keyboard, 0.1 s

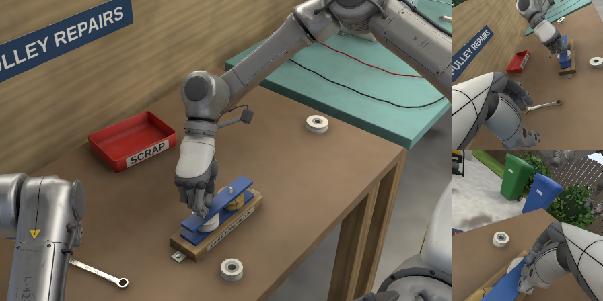R -34 787 819, 11 99 -9, -32 -5 -95, 0, tips 18 39 122, 19 62 123, 7 47 70, -11 44 62. L -250 680 605, 0 100 0, -8 0 -100, 47, tips 13 -19 134, 26 -82 135, 6 -82 135, -11 -44 71. Base. Camera 861, 0 61 79, 100 -1 0

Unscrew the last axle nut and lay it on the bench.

R> q11 thumb 0 -1 0 middle 0 1 -2 L> x1
